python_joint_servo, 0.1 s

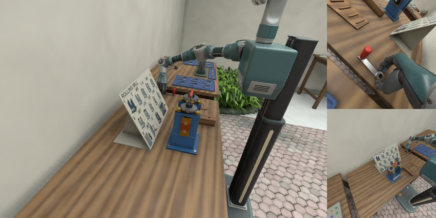R joints 74 44 -110 33 -38 85 54, 547 -383 779, -1 0 -100, -24 97 0, 28, tips 16 28 123, 23 70 125, 6 71 124, -10 40 65, -21 39 58. Torso joints 684. Base. Camera 306 910 1362, 15 -86 -49, -97 -22 8
arm.servo_j([1.299, 0.768, -1.912, 0.570, -0.658, 1.482, 0.937])
arm.gripper.move(0.028)
arm.move_thumb(0.016, 0.028, 0.123)
arm.move_index(0.023, 0.070, 0.125)
arm.move_middle(0.006, 0.071, 0.124)
arm.move_ring(-0.010, 0.040, 0.065)
arm.move_little(-0.021, 0.039, 0.058)
torso.move(0.684)
base.move(0.000, 0.000, 0.000)

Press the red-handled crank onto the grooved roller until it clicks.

arm.servo_j([1.299, 0.767, -1.912, 0.569, -0.658, 1.480, 0.936])
arm.gripper.move(0.042)
arm.move_thumb(0.015, 0.018, 0.124)
arm.move_index(0.024, 0.076, 0.125)
arm.move_middle(0.006, 0.075, 0.126)
arm.move_ring(-0.010, 0.040, 0.066)
arm.move_little(-0.021, 0.039, 0.060)
